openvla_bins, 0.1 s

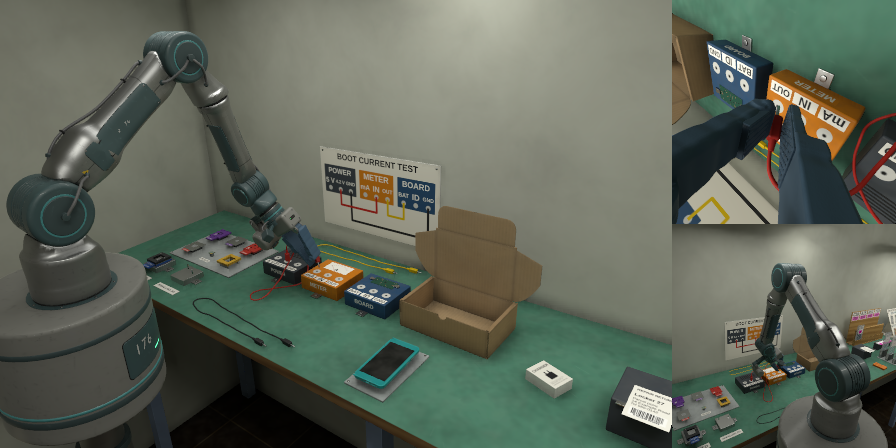R -64 94 1431, 64 75 16, -54 29 79, 10. Base. Camera 1606, -6 -92 -39

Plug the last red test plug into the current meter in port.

132 125 131 149 145 135 1 128 128 128
